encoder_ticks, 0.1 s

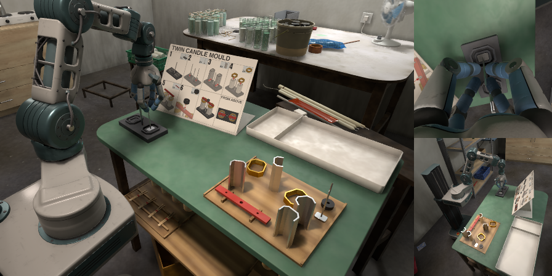R joints -62 52 19 99 0 63 -102, 513 214 125, -3 0 -100, -37 93 1, 19, tips 0 -19 157, 19 0 157, 0 19 157, -19 0 157. Torso joints 595. Base. Camera -123 -501 602, 68 48 -55, 58 -82 0
1341,2640,2269,3176,2045,2768,892,19,0,-19,157,19,0,157,0,19,157,-19,0,157,595,0,0,2048

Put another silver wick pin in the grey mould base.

1351,2633,2244,3161,2045,2807,890,20,0,-20,157,20,0,157,0,20,157,-20,0,157,595,0,0,2048
